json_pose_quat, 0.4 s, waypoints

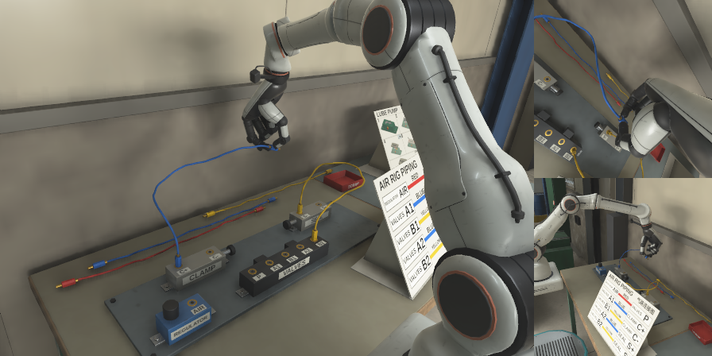R 696 -245 267, -37 -21 -91, 92 8 -39, 0, tips 21 51 154, 27 80 155, 8 57 91, -15 61 79, -31 60 72. Base. Camera 3 441 627, 66 -63 -42, -67 -74 5
{"arm": {"position": [0.696, -0.245, 0.267], "rotation": [0.072, -0.648, -0.730, 0.206], "gripper": 0.000, "thumb": [0.021, 0.051, 0.154], "index": [0.027, 0.080, 0.155], "middle": [0.008, 0.057, 0.091], "ring": [-0.015, 0.061, 0.079], "little": [-0.031, 0.060, 0.072]}, "base": [0.000, 0.000, 0.000]}

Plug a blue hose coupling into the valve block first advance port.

{"arm": {"position": [0.655, -0.200, 0.233], "rotation": [0.213, -0.532, -0.814, 0.099], "thumb": [0.027, 0.073, 0.143], "index": [0.030, 0.062, 0.144], "ring": [-0.015, 0.062, 0.079]}}
